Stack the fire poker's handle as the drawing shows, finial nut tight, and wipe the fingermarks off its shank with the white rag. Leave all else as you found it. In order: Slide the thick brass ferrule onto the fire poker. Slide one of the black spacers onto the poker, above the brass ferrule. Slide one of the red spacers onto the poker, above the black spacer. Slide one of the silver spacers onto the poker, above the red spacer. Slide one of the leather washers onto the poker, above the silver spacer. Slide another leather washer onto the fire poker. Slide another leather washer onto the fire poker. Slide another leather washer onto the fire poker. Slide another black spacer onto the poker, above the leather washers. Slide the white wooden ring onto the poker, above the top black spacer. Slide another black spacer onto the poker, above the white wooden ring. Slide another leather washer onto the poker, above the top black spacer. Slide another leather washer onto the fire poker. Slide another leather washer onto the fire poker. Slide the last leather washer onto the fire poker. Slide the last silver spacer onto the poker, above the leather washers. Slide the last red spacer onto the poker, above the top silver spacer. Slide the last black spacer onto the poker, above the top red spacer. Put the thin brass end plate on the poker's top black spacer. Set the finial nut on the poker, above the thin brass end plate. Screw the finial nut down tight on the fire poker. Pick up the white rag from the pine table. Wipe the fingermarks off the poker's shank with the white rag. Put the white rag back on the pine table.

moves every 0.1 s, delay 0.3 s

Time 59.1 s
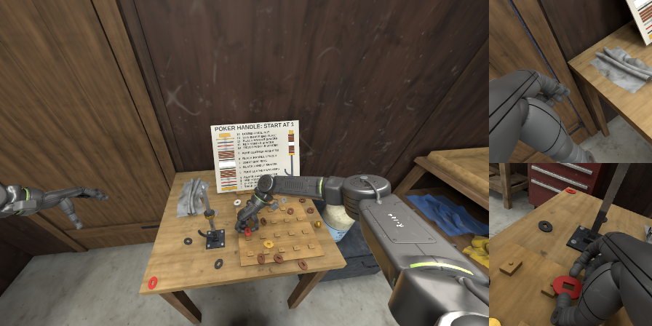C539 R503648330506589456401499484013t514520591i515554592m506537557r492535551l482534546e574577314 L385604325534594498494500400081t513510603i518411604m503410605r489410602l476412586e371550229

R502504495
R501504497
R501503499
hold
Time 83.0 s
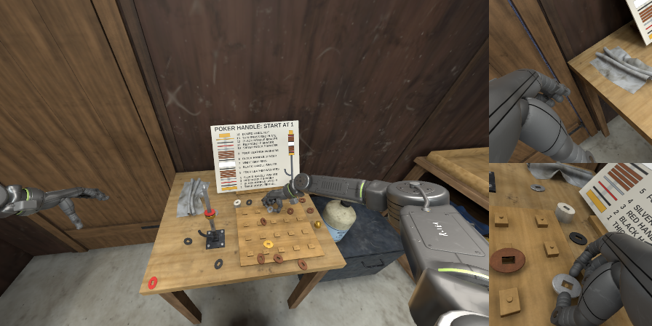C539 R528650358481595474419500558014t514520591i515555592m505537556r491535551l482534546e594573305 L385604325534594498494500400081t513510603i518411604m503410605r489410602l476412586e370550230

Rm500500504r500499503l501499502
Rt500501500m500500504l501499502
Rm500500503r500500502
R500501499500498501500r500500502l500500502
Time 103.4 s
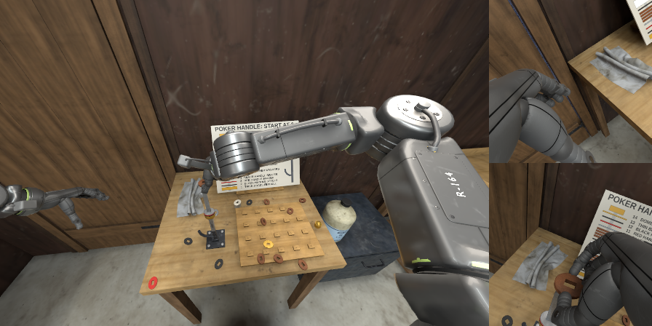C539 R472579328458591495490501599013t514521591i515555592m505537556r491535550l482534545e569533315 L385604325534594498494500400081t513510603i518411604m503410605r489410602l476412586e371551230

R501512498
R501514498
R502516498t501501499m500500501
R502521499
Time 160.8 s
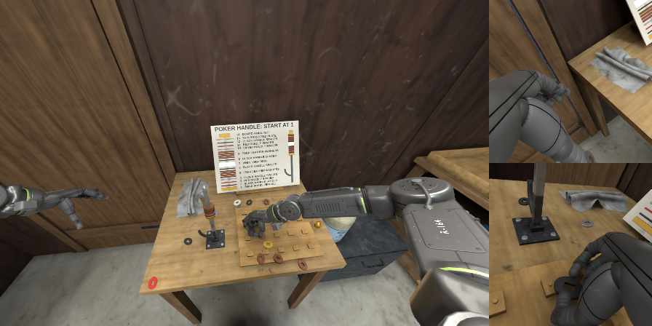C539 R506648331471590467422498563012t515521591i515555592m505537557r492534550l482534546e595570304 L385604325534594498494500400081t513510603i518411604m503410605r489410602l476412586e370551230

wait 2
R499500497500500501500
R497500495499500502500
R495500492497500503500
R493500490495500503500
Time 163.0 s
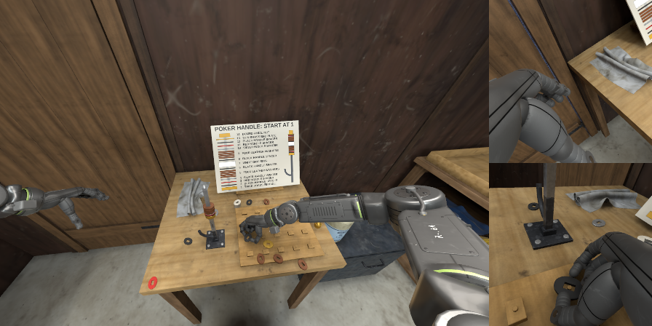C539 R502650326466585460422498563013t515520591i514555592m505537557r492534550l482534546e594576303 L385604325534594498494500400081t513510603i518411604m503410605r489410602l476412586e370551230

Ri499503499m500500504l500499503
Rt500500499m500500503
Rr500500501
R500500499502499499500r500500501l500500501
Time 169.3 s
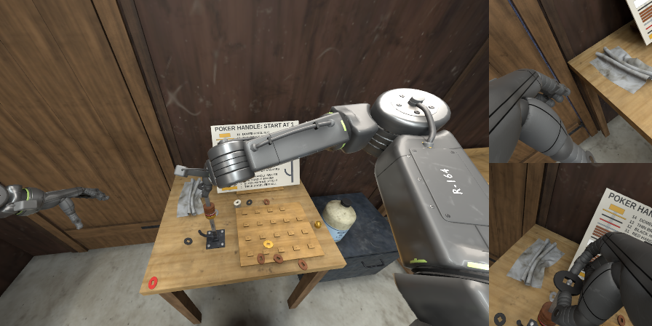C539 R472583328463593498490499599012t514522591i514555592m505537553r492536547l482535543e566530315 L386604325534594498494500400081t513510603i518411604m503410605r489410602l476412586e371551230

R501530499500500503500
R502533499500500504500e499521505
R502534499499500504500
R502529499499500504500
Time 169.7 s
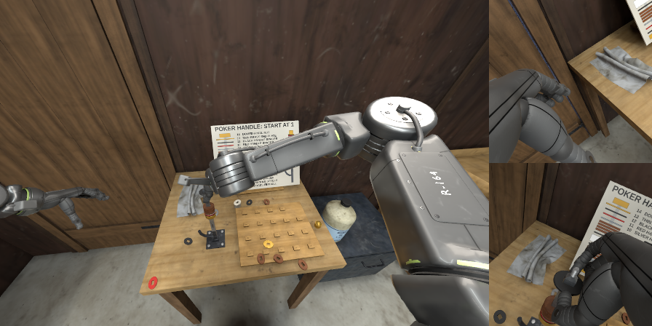C539 R472590328462593498490498599012t514522591i514555592m505537553r492536547l482535543e565534316 L386604325534594498494500400081t513510603i518411604m503410605r489410602l476412586e371551230

R501523499
R501515499
hold
R501504499
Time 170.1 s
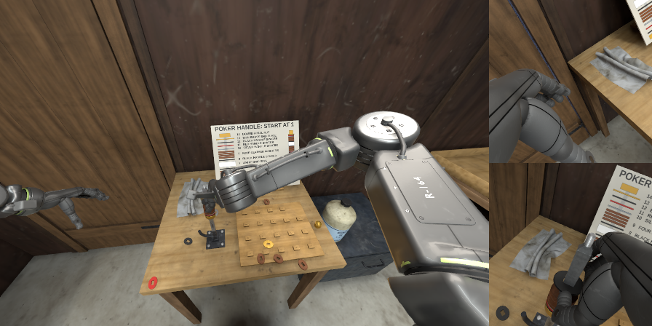C539 R472600328458591497490499599012t514522591i514555592m505537553r492536547l482535543e565541318 L386604325534594498494500400081t513510603i518411604m503410605r489410602l476412586e371551230

hold
hold
hold
R502500500t500502499i501497499
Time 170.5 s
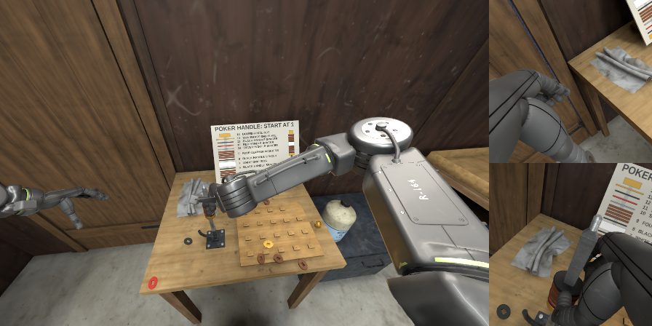C539 R472603328458591497490499599012t514522591i515555591m505537553r492536547l482535543e565544319 L385604325534594498494500400081t513510603i518411604m503410605r489410602l476412586e371551230

Rt500500499i500499500
R503500500t500499500i500501500
R503500499t500498500i500501500
R503500499t500497500i500502500
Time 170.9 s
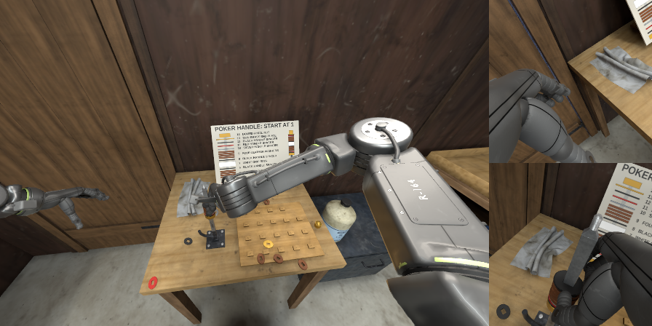C539 R472603328458591497490499599012t514522591i515555591m505537553r492536547l482535543e565544319 L385604325534594498494500400081t513510603i518411604m503410605r489410602l476412586e371551230

R504499499t499497500i499503500
R508498500t499493500i499508500m500499503r500500501l500499502
R513497501t499495500i499507500m500499506r500497503l500499503
R520500505500498500500m500499506r500498505l501498504
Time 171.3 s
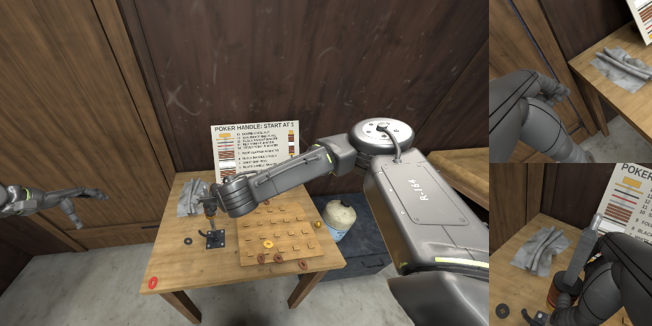C539 R473603328458591497490499599016t514519591i515557591m505537553r492536547l482535543e566544318 L386604325534594498494500400081t513510603i518411604m503410605r489410602l476412586e371551230

R525504511500495500500m500500505r500499503l500500503e529501492
R526512521500490501500m500500503r500500502l500500501e533505490
R525520531501486501500m500500502r500500502l500500501e531508490
R523529541500481501500r500499502l500500501
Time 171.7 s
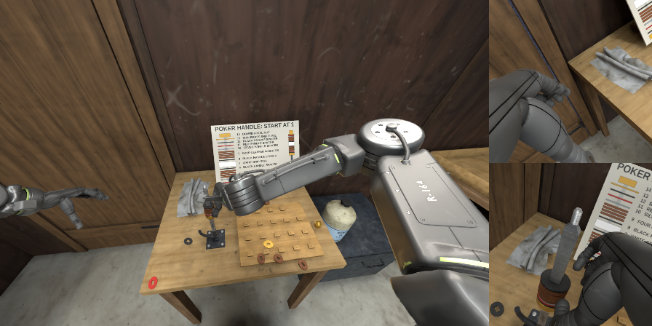C539 R477603329458591496489499599025t513513591i513565591m505536559r492534551l482534547e570544318 L386604325534594498494500400081t513510603i518411604m503410605r489410602l476412586e371551230

R522536547500478500500r500500502
R521540551500476501500r500500502l501499502
R520539550500476501500
R516531544501480502500e474486508
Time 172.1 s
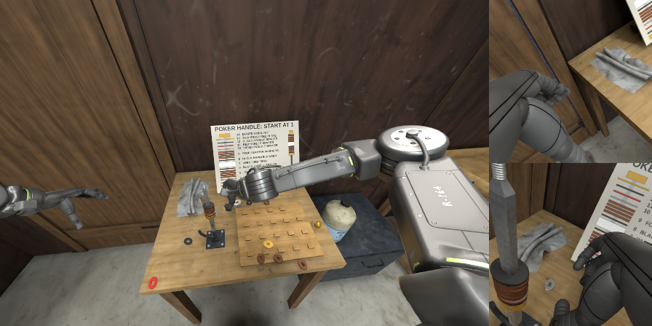C539 R484610339459590489473499596025t513513591i513565591m505536562r492533554l482534548e579546315 L385604325534594498494500400081t513510603i518411604m503410605r489410602l476412586e370551230

R511522538503485502500e488514506
R510516532504489502500e505540501
R511516527502490501500e511555498
R512519525501489501500e507558496
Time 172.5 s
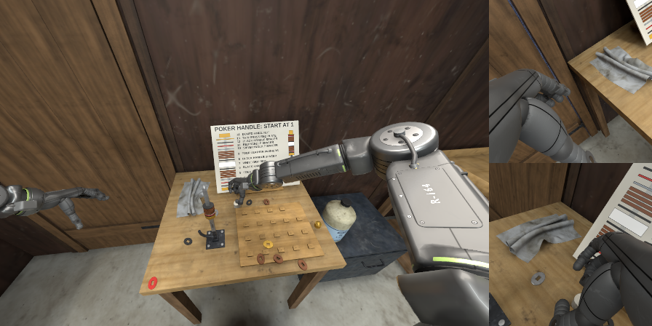C539 R489623353463590477449501586025t513513591i513565591m505536562r492533555l482533550e577545315 L385604325534594498494500400081t513510603i518411604m503410605r489410602l476412586e370551229

R512527528500486501500e494563496
R510534528500485501500
R508537522500487501500
R505534513501491501500
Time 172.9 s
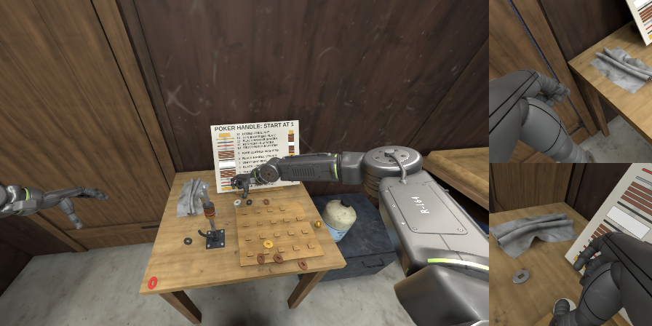C539 R492628362465590475439498580025t513513591i513565591m505536562r492533555l482533550e578558315 L385604325534594498494500400081t513510603i518411604m503410605r489410602l476412586e370551229

R502527504
R501518500
hold
R500504499
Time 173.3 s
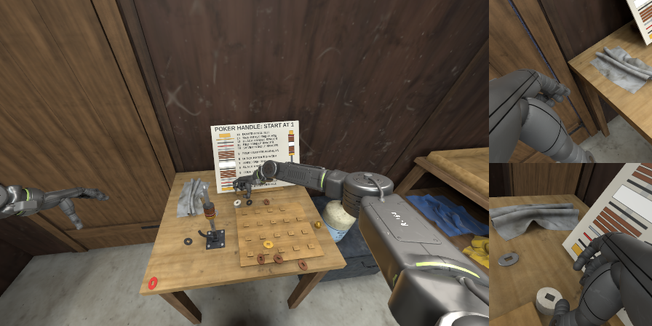C539 R495639369468590470429498571025t513513591i513565591m505536562r492533555l482533550e573575314 L385604325534594498494500400081t513510603i518411604m503410605r489410602l476412586e371551229

hold
hold
hold
R500501498500501501500
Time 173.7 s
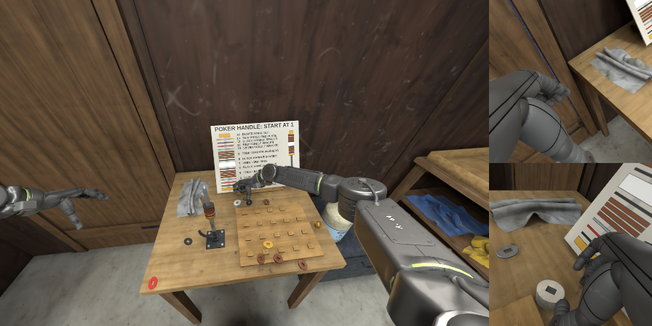C539 R495643370468590470429498570025t513513591i513565591m505536562r492533555l482533550e571579314 L385604325534594498494500400081t513510603i518411604m503410605r489410602l476412586e370551229

R500503497
R498509495500502500500
R496513494500502500500
R495517493
R495518493500501500500
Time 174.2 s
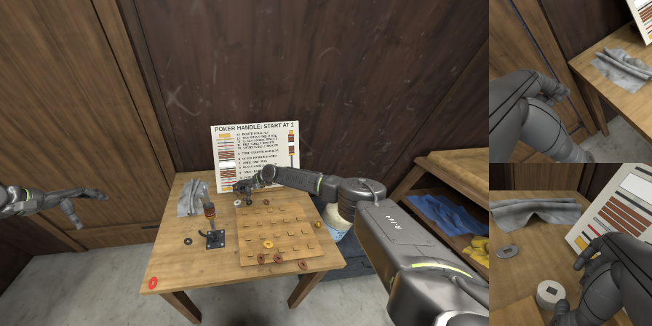C539 R494644369467590470429497570025t513513591i513565591m505536562r492533555l482533550e571579314 L385604325534594498494500400081t513510603i518411604m503410605r489410602l476412586e371551229

R496515494
R496511495
R498507496
R499504497
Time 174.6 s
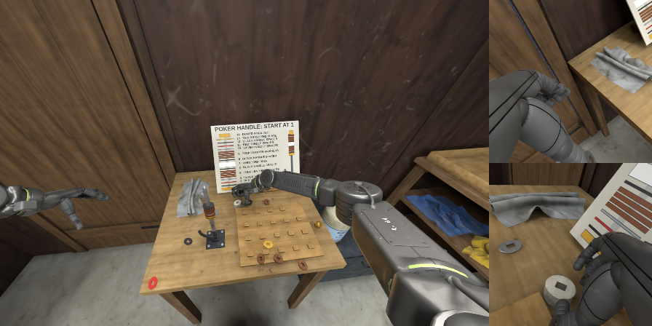C539 R493648368467590471430498572025t513513591i513565591m505536562r492533555l482533550e570582313 L385604325534594498494500400081t513510603i518411604m503410605r489410602l476412586e371551229

hold
hold
Rm500501501
hold
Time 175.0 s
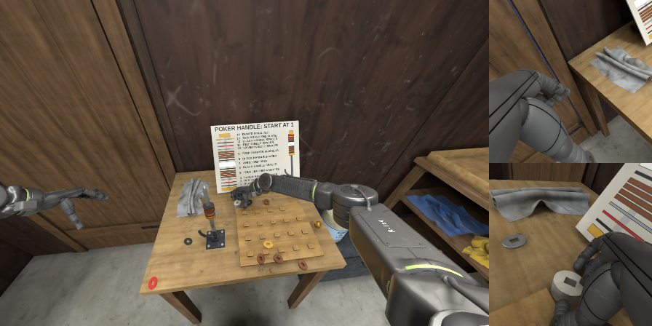C539 R491652367467590471430498572025t513513591i513565591m505536562r492533555l482533550e569584313 L385604325534594498494500400081t513510603i518411604m503410605r489410602l476412586e371551229

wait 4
Rt501504500i501495500
hold
Ri500495500
Rt500503500i500495500
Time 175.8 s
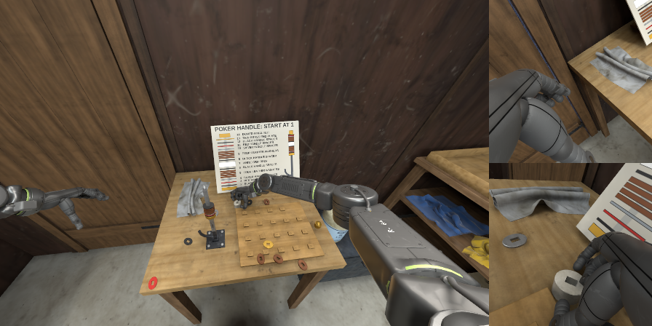C539 R491652366467590471430498572025t513513591i513565591m505537563r492533555l482533550e569584312 L385604325534594498494500400081t513510603i518411604m503410605r489410602l476412586e371551229

Ri500495500
Rt500502500i500495500
Rt500500499i500499500
Rt500502499i500498499m500500499
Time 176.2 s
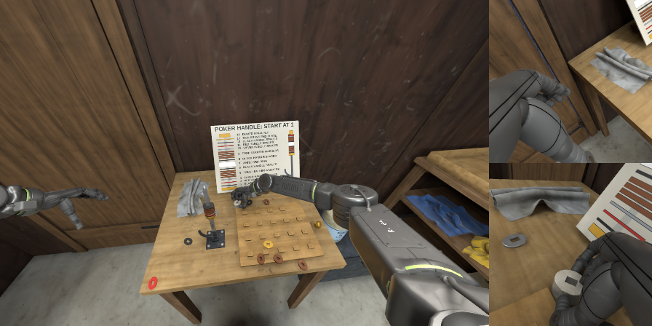C539 R491652366467590471431498572017t514518591i514558591m505537563r492533555l482533550e569584312 L385604325534594498494500400081t513510603i518411604m503410605r489410602l476412586e371551229

Rt501506498i501495497m500500497r500500498l500500498
Rt500507498i501493497
R501498499m500500497r500500497
R501495499t500507498i501492497m500500497l501500498
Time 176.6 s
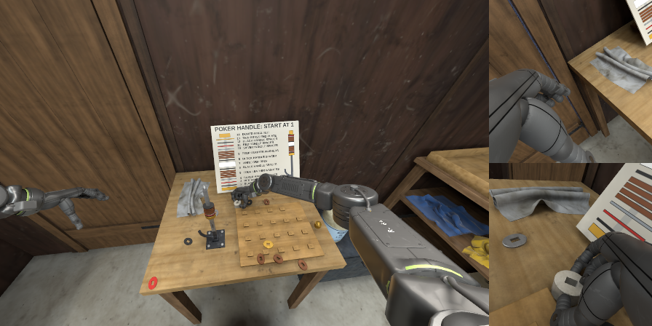C539 R491652366467590471430498572015t514519590i514556591m505537562r492533555l482533550e569584312 L385604325534594498494500400081t513510603i518411604m503410605r489410602l476412586e371551229

R501489498500501500500r500500498e503490504
R500481496500502500500m500500497r500500498l501500498
R499470491500504500500r500500498l500500498
R498458485500507500500
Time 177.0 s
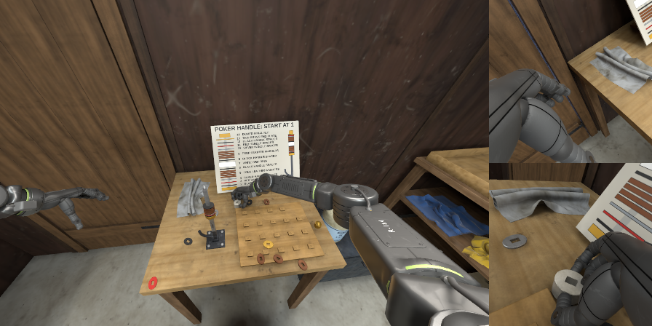C539 R491651366467590471431498572014t514520591i514556591m505537558r492533552l483533547e569584313 L385604325534594498494500400081t513510603i518411604m503410605r489410602l476412586e371551229

R497449477500511500500m500500498r500500498l500500498e519438508
R497443471499513500500e517429506
R497440466499515501500e520438500
R496438463499515501500m500501498r499501499l500501499e523454493
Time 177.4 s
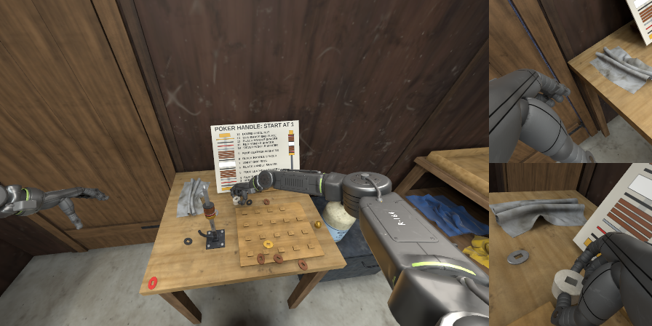C539 R491641364466590473435498576014t514520591i514556591m506537556r492533550l483533545e573575314 L385604325534594498494500400081t513510603i518411604m503410605r489410602l476412586e370551229

R495437463499516501500e524471490
R495436464500517501500e520478490
R495436466500517501500e516479491
R495436467501517500500r500501499l500501499e510476493
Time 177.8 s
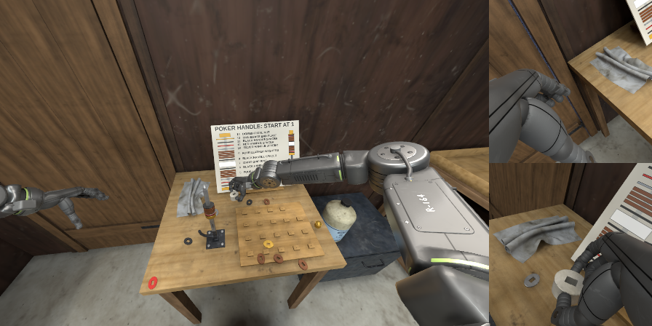C539 R489623354462590479448498585014t514520591i514556591m506538553r492534548l482533544e580555315 L385604325534594498494500400081t513510603i518411604m503410605r489410602l476412586e371551229

R494436466500517500500e504472495
R494436466500517500500
R493438466500516500500
R492442467500515500500
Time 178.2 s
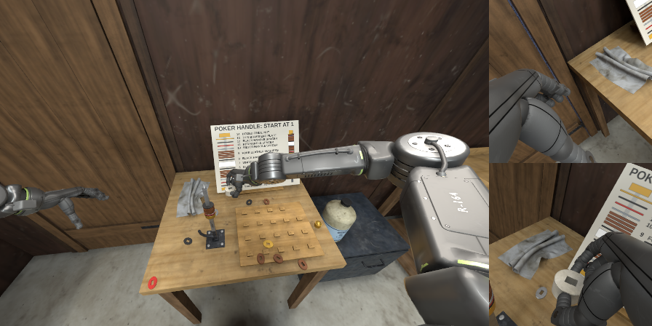C539 R487602344458590486464497593014t514520591i514556591m506538552r492534548l482534543e586548312 L385604325534594498494500400081t513510603i518411604m503410605r489410602l476412586e370551229

R489452471500512500500e481465500
R486463477500510500500e477466501
R485476484r500501500
R487487490
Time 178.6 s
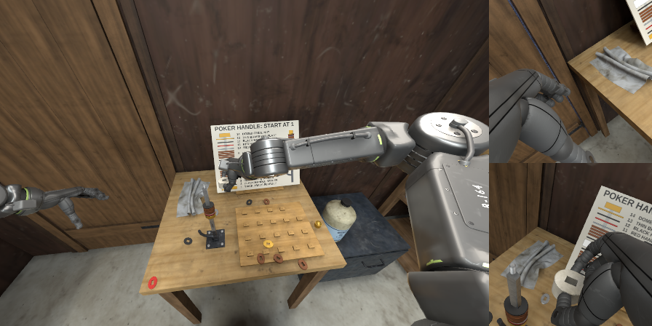C539 R484583334456589494482497598014t514520591i514556591m506538552r492535547l482535543e585538311 L385604325534594498494500400081t513510603i518411604m503410605r489410602l476412586e370551230

R491494495
hold
hold
R501499499500500500500
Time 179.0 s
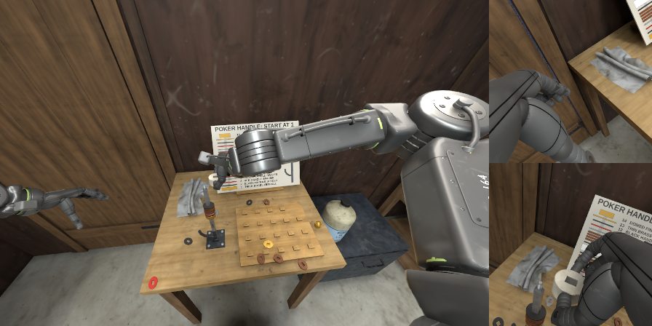C539 R480576329456590497489497599014t514520591i514556591m506538552r492535547l482535543e578530311 L385604325534594498494500400081t513510603i518411604m503410605r489410602l476412586e371551230

R501500499
hold
R501500499
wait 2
R499499499
R497499499
